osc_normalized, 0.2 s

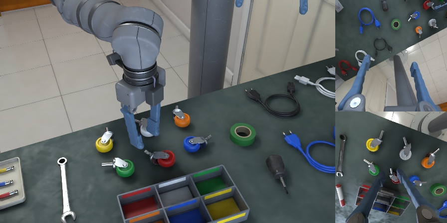R 619 -169 872, 0 0 -100, -81 59 0, 36. L 403 101 1087, 0 0 -100, -21 -98 0, 124. Camera 1138 -81 1413, -74 -5 -67, -6 100 -1

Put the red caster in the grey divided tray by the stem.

[0.007, 0.001, -0.126, 0.000, 0.000, -0.013, 0.65, 0.000, 0.000, 0.000, 0.000, 0.000, 0.000, -1.00]
